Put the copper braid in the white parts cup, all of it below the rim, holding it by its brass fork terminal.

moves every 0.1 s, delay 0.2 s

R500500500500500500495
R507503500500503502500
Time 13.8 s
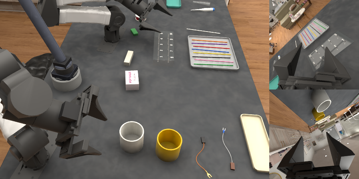C545 R482613327585553507507476597075 L528625465584545469445563444075

R519508500500506504488
R534514500500511507500
R547521501501516510491
R555525503501518512500
R560525505501519512491
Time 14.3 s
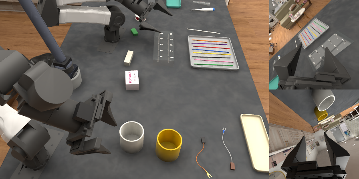C545 R490615326582557499517477596053 L528625465584545469445563444075

R562521505500520512500
R564519506499520511491
R563520506499520511500
R562522505500520511491
R560526504500520512500
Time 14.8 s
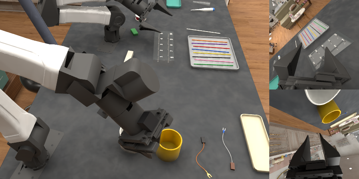C545 R515626328566571477549482585034 L528625465584545469445563444075

R557530503500521513500
R552535502500520514500
R546538500500519514500
R535537498500517512500
R522534496500513510500
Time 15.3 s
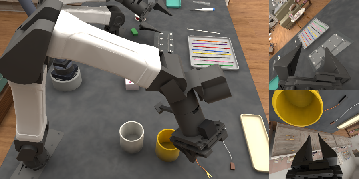C545 R540637329545580460574491566025 L528625465584545469445563444075

R511526497500509507500
hold
hold
hold
R501504498
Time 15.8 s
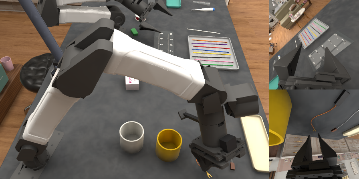C545 R548647328530584455584499555025 L528625465584545469445563444075

R501509498501501500500
R501515499502500499500
R501519500502500499500
R497520499
R497517498501500501500
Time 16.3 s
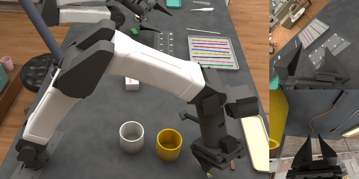C545 R549649328532584457584497555025 L528625465584545469445563444075

R497515498
R498513498
hold
R498510498500500501475
hold
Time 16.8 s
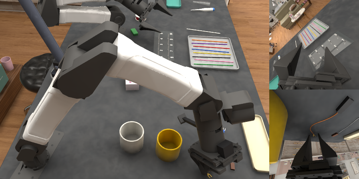C545 R549653328532584457584496555025 L528625465584545469445563444075

hold
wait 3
R500500504
R501489510
R504477520500498501500
R510467532500495500500
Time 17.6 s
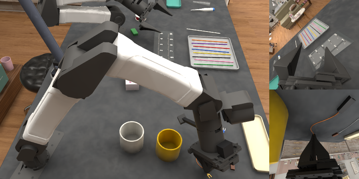C545 R548652328532584457583496555003 L528625465584545469445563444075

R514458542499491498500
R514454545498490498500
R511451540497488499500
R508449532496487500500
R505448521496486500500
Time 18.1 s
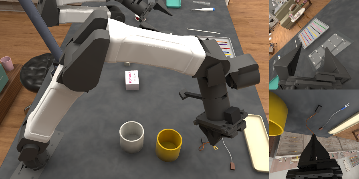C545 R552636343537583460577496563003 L528625465584545469445563444075

R503449513496486500500
R501452508496486500500
R500457505496487500500
R498464504497488501500
R495471503498490501500
